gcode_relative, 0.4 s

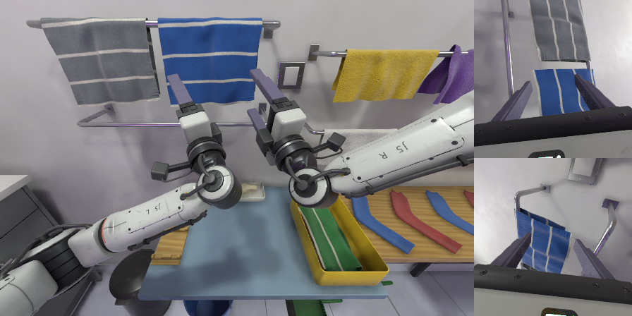R 602 -43 477, 88 31 36, 38 0 -93, 95. L 600 137 466, 84 43 34, -38 0 93, 95. Base. Head 0 32. Camera 160 0 575, 85 0 -53, 0 -100 0

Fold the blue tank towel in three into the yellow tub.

T1 G91 G1 X24.1 Y8.6 Z0.8
T2 G91 G1 X23.8 Y12.7 Z3.3 A0.0 B0.5 C-0.4 S95.0
